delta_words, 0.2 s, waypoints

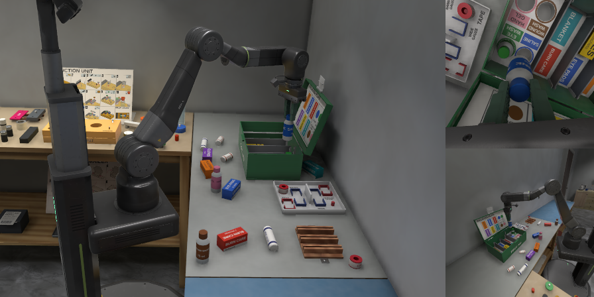R 286 596 1617, 0 100 0, -55 1 83, 24. Base. Camera 1642, 2 42 91, 100 -4 0

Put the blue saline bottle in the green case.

R right 3 down 46 away 14 tipaway 0 close 5
